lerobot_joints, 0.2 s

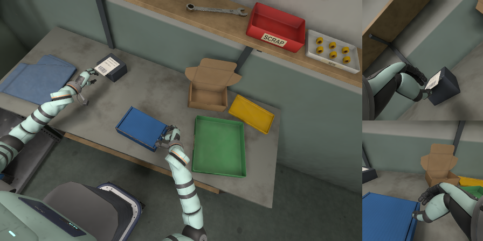R joints 44 45 -28 111 67 -75 94, 548 -107 982, 8 64 -76, 99 -12 0, 26, tips 13 20 105, 18 58 105, 4 59 105. L joints 21 37 -3 103 13 -47 52, 615 358 955, 67 6 -74, -73 -13 -67, 19, tips 13 -24 104, 18 -57 105, 4 -55 105. Torso joints 249. Base. Camera 277 -215 1757, 42 9 -90, 49 -86 15
{"right_j1.pos": 43.5, "right_j2.pos": 44.6, "right_j3.pos": -27.9, "right_j4.pos": 111.2, "right_j5.pos": 66.6, "right_j6.pos": -74.7, "right_j7.pos": 94.0, "right_grip.pos": 32, "right_thumb_x.pos": 12.7, "right_thumb_y.pos": 20.2, "right_thumb_z.pos": 104.6, "right_index_x.pos": 17.9, "right_index_y.pos": 58.1, "right_index_z.pos": 105.0, "right_middle_x.pos": 3.6, "right_middle_y.pos": 58.9, "right_middle_z.pos": 104.9, "left_j1.pos": 20.9, "left_j2.pos": 37.4, "left_j3.pos": -3.5, "left_j4.pos": 103.3, "left_j5.pos": 12.7, "left_j6.pos": -46.8, "left_j7.pos": 52.5, "left_grip.pos": 24, "left_thumb_x.pos": 12.7, "left_thumb_y.pos": -24.1, "left_thumb_z.pos": 104.1, "left_index_x.pos": 17.8, "left_index_y.pos": -56.8, "left_index_z.pos": 105.0, "left_middle_x.pos": 3.6, "left_middle_y.pos": -55.2, "left_middle_z.pos": 105.3, "t1.pos": 249.0, "forward.pos": 0.0, "left.pos": 0.0, "turn_left.pos": 0.0}

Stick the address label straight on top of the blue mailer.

{"right_j1.pos": 43.6, "right_j2.pos": 44.7, "right_j3.pos": -27.9, "right_j4.pos": 111.2, "right_j5.pos": 66.7, "right_j6.pos": -74.7, "right_j7.pos": 94.0, "right_grip.pos": 31, "right_thumb_x.pos": 12.9, "right_thumb_y.pos": 20.2, "right_thumb_z.pos": 104.7, "right_index_x.pos": 17.9, "right_index_y.pos": 58.7, "right_index_z.pos": 105.2, "right_middle_x.pos": 3.1, "right_middle_y.pos": 58.8, "right_middle_z.pos": 105.0, "left_j1.pos": 20.1, "left_j2.pos": 32.4, "left_j3.pos": -0.6, "left_j4.pos": 101.5, "left_j5.pos": 0.0, "left_j6.pos": -42.6, "left_j7.pos": 53.2, "left_grip.pos": 24, "left_thumb_x.pos": 12.6, "left_thumb_y.pos": -23.7, "left_thumb_z.pos": 104.4, "left_index_x.pos": 17.8, "left_index_y.pos": -55.6, "left_index_z.pos": 104.9, "left_middle_x.pos": 3.7, "left_middle_y.pos": -54.7, "left_middle_z.pos": 105.0, "t1.pos": 249.0, "forward.pos": 0.0, "left.pos": 0.0, "turn_left.pos": 0.0}
